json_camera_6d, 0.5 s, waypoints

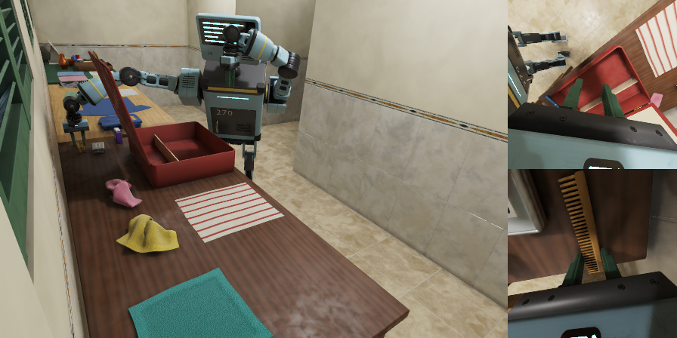R -907 -132 1559, -6 89 45, -83 20 -51, 32. L -109 -384 1350, -7 89 45, -30 41 -86, 36. Base. Camera 654, 6 -89 -45
{"right": {"position": [-0.907, -0.132, 1.559], "rotation": [0.547, 0.409, -0.730, -0.835, 0.200, -0.514], "gripper": 0.032}, "left": {"position": [-0.109, -0.384, 1.350], "rotation": [0.950, 0.195, -0.243, -0.305, 0.415, -0.857], "gripper": 0.036}, "base": [0.000, 0.000, 0.000]}

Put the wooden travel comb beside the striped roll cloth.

{"right": {"position": [-0.930, -0.150, 1.591], "rotation": [0.548, 0.409, -0.730, -0.834, 0.200, -0.514], "gripper": 0.029}, "left": {"position": [-0.109, -0.384, 1.350], "rotation": [0.950, 0.196, -0.243, -0.305, 0.415, -0.857], "gripper": 0.036}, "base": [0.000, 0.000, 0.000]}
